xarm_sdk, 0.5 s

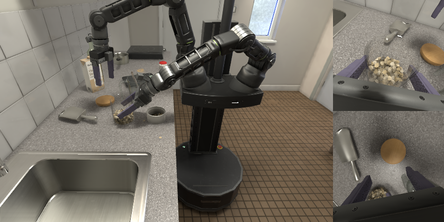R 230 -613 159, -3 -7 -100, -94 35 0, 87. L 345 -516 61, 6 -79 -60, -100 -8 1, 98. Camera 1066 -309 506, -85 -1 -53, -1 100 0
right.set_servo_cartesian([229.7, -612.7, 158.5, 179.9, -4.1, -110.5])
right.set_gripper_position(671)
left.set_servo_cartesian([344.6, -515.9, 60.9, 179.5, -52.8, -85.2])
left.set_gripper_position(760)

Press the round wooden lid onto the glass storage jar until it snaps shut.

right.set_servo_cartesian([203.2, -634.2, 108.0, 180.2, -1.9, -107.8])
right.set_gripper_position(847)
left.set_servo_cartesian([344.7, -516.0, 60.8, 179.6, -52.9, -85.2])
left.set_gripper_position(641)
